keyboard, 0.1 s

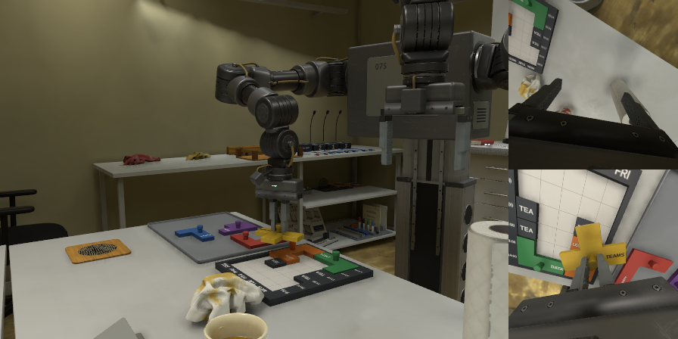R 59 283 1032, 0 100 0, -88 0 47, 16. L 270 80 684, 0 100 0, 70 0 -71, 110. Camera 1122, 0 13 99, 100 2 0

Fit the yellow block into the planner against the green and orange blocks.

R> d18 f3 s9 e6 x16
